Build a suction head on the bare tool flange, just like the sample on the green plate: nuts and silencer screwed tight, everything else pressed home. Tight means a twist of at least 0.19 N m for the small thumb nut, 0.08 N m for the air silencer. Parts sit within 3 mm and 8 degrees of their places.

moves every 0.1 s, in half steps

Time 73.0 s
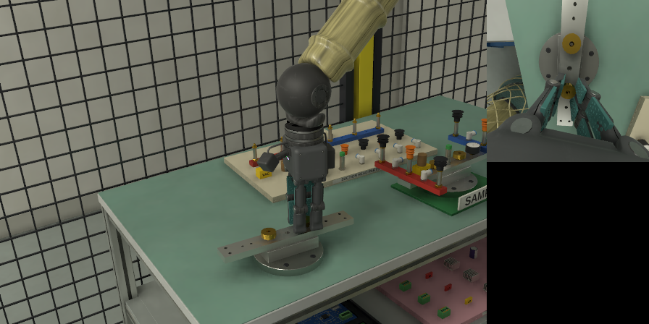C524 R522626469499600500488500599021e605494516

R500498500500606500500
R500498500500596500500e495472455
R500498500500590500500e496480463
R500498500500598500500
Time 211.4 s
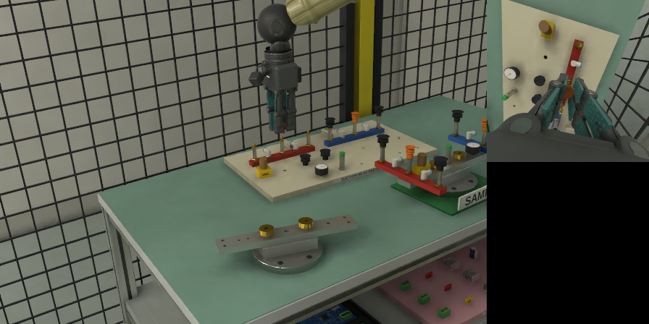C524 R517618566501600499458501591014e626511555

hold
R500500500
hold
hold
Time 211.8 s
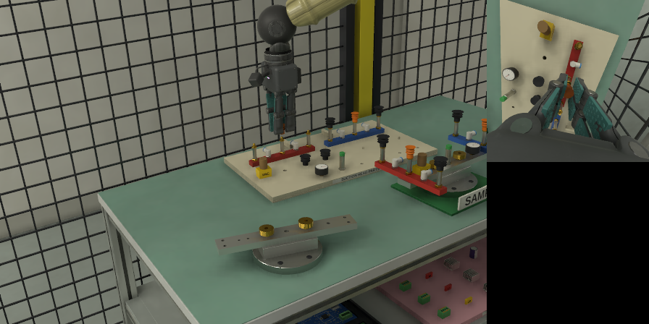C524 R517618566501600499458501591014e626511555

R500506500e502510506
R500514500501500502500
R500518500
R500516500
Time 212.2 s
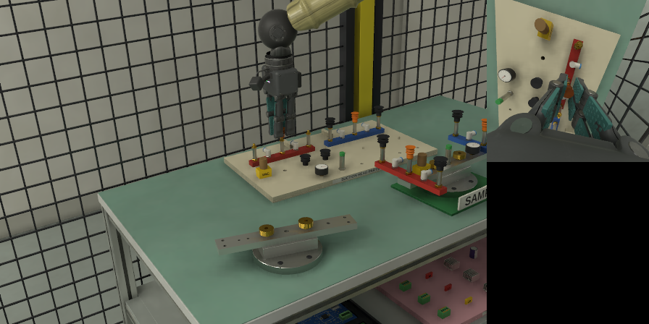C524 R516620566500600499458501591014e626513556

R499516498
R500520500
hold
R500512500
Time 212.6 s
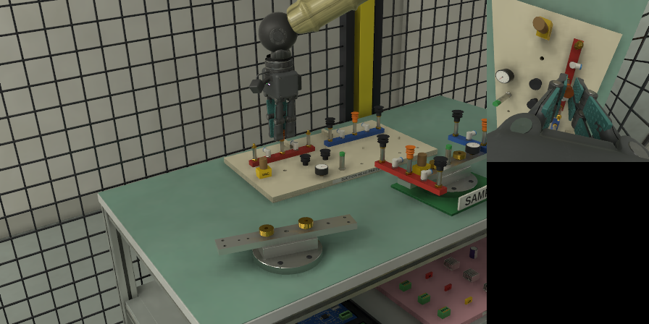C524 R516622566500600500458500591013e626514556

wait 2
R500506500
R500500500500500500515
R500500500500500500513
hold
